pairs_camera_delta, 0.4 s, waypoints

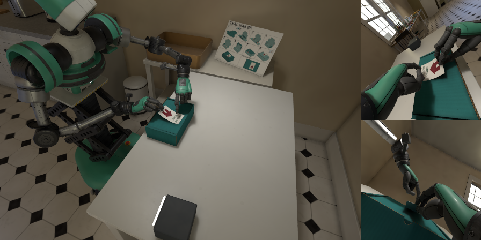R -97 -54 952, 89 38 25, 44 -56 -70, 0, tips 15 42 124, 24 53 125, 6 53 124, -10 42 56, -22 42 51. L -2 -76 977, -1 81 58, 1 -58 81, 0, tips 33 -78 95, 28 -110 121, 5 -40 64, -10 -38 59, -22 -38 54. Base. Camera 1476, 1 -72 -69

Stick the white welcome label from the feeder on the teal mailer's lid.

R: position x=-2 y=+3 z=+4 rotation rx=+0.0 ry=-0.1 rz=+0.0 grip=+1 thumb thumb_x=+1 thumb_y=+9 thumb_z=-3 index index_x=-1 index_y=-4 index_z=-1 middle middle_x=+0 middle_y=-4 middle_z=-2 ring ring_x=+0 ring_y=+0 ring_z=+0 little little_x=+1 little_y=-1 little_z=+1 | L: position x=+0 y=+24 z=+22 rotation rx=-0.1 ry=+0.0 rz=+0.0 thumb thumb_x=+1 thumb_y=+0 thumb_z=+0 index index_x=+0 index_y=+0 index_z=+0 middle middle_x=+0 middle_y=+0 middle_z=+0 ring ring_x=+0 ring_y=+0 ring_z=+0 little little_x=+0 little_y=+0 little_z=+0 | base forward=+0 left=+0 turn_left=+0.0
